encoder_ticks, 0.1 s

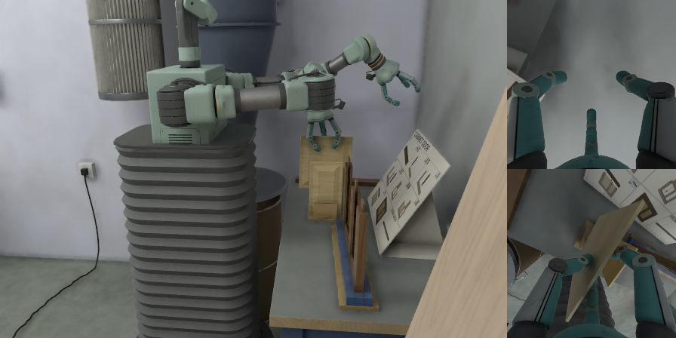R joints 93 -7 -86 91 -138 116 -31, 444 143 236, 21 1 -98, -1 -100 -1, 29, tips 0 -5 145, 26 17 147, -26 17 146. L joints 85 36 -55 78 75 -105 -49, 738 335 388, 71 19 -68, 17 89 42, 82, tips 0 49 147, 42 -25 147, -42 -25 147. Torso joints 366. Base. Camera 382 -1265 600, -13 94 -31, 99 13 -2
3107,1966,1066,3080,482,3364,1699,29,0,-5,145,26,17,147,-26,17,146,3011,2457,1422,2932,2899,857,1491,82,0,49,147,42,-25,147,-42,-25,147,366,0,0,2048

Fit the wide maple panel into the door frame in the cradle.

3108,1965,1067,3080,482,3364,1699,14,0,7,138,26,8,145,-24,7,144,3011,2457,1422,2932,2899,857,1491,83,0,49,147,42,-25,147,-42,-25,147,366,0,0,2048
